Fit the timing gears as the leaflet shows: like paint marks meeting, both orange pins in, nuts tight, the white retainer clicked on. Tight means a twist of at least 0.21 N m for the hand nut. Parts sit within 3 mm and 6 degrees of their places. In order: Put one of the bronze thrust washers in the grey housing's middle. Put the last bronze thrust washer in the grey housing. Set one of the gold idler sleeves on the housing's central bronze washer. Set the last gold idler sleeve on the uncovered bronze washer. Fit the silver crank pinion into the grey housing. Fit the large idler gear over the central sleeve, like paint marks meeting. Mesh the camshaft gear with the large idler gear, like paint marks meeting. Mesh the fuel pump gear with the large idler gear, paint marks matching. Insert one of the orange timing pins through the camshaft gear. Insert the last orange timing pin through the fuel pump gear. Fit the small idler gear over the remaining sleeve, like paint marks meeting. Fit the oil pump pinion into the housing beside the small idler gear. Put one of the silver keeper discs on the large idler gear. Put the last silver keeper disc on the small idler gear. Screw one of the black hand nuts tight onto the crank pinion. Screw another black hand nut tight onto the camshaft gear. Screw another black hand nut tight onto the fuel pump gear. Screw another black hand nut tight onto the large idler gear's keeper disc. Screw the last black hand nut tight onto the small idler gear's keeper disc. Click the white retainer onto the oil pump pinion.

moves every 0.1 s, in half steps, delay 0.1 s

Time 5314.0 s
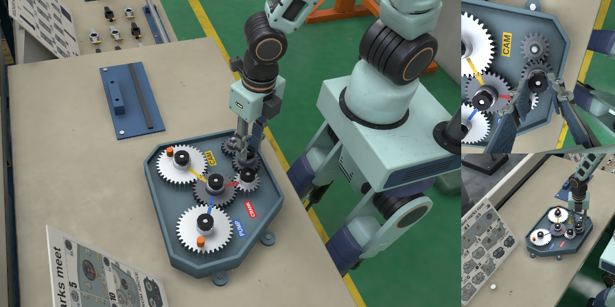C549 R524679410500600500572500570032e570534417

hold
hold
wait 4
R500500500500500500478
hold
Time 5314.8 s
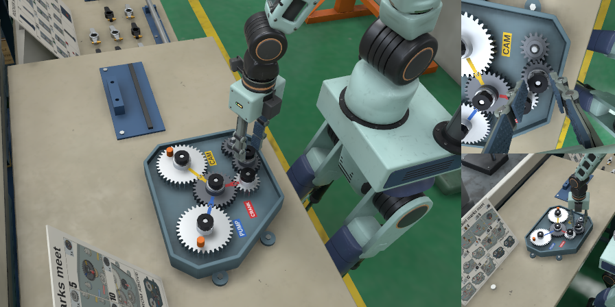C549 R524679410500600500572500570040e570534417

hold
hold
hold
hold
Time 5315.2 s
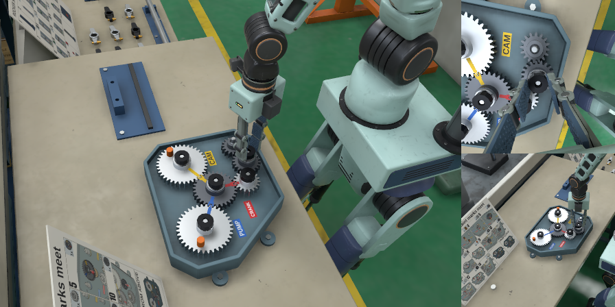C549 R524679410500600500572500570032e570534417

hold
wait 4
R500500500500500500514
R500500500500500500509
hold
